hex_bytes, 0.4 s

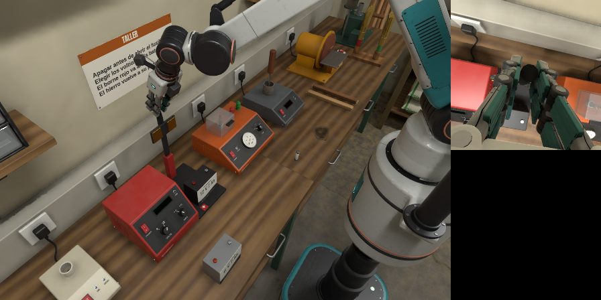R -208 575 742, -34 91 25, 59 0 80, 19. Camera 930, 0 72 69, 100 0 0

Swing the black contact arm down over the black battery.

7A97FD7D77EF7E57F9E20
